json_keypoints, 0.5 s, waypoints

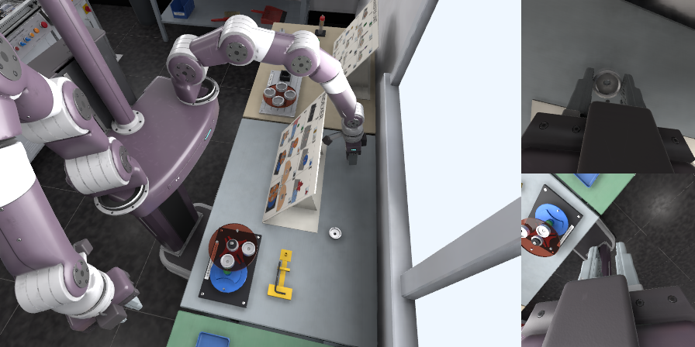R 229 -401 1131, 1 0 -100, -46 -89 0, 23. L 570 339 856, 20 7 -98, 31 -95 0, 39. Base. Camera 520 -375 1737, -23 50 -84, 93 38 -3
{"right": {"points": [227.8, -400.9, 1251.2, 238.7, -382.1, 1131.2, 219.0, -420.7, 1131.2]}, "left": {"points": [545.6, 331.1, 973.0, 579.2, 311.3, 855.8, 561.0, 367.4, 855.9]}, "base": [0.0, 0.0, 0.000]}

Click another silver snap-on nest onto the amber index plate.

{"right": {"points": [228.2, -400.6, 1251.3, 239.1, -381.9, 1131.3, 219.4, -420.5, 1131.3]}, "left": {"points": [567.4, 298.5, 1108.0, 594.6, 293.9, 990.8, 590.5, 313.5, 990.8]}}
